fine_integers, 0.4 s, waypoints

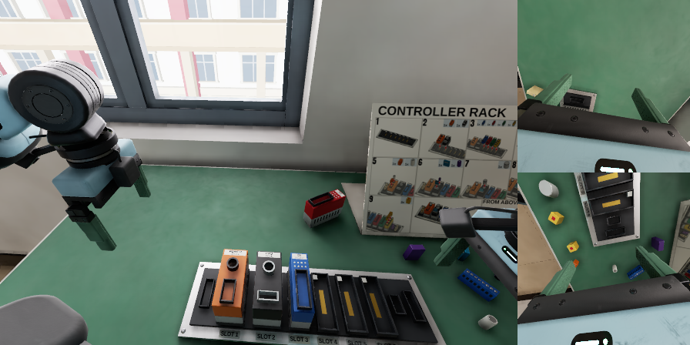R 462 -168 121, 0 1 -100, 92 40 0, 110. L 365 359 143, 1 -1 -100, 93 36 0, 110. Base. Camera 220 36 436, 73 34 -60, 42 -91 0
46242,-16810,12085,-17253,-26210,-96,11000,36534,35898,14290,17740,25792,-38,10954,0,0,0

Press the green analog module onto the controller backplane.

48481,-26483,12557,-17139,-26285,-96,11000,36540,35909,14291,17742,25800,-28,10954,-6,-3,0
